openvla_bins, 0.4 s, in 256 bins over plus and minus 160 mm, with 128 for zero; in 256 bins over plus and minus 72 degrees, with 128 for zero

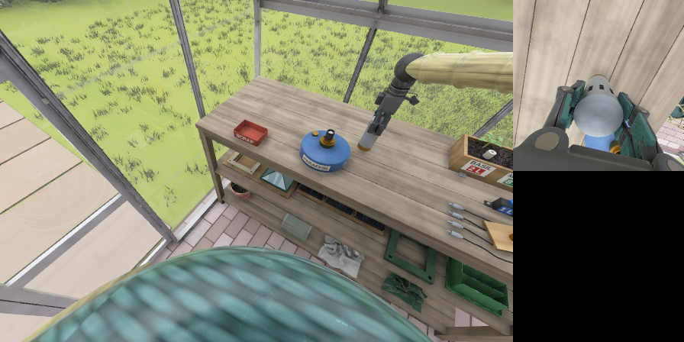R 487 -183 826, 0 62 79, -48 69 -54, 55. Camera 680, 0 -62 -78

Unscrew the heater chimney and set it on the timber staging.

128 139 142 128 131 132 103
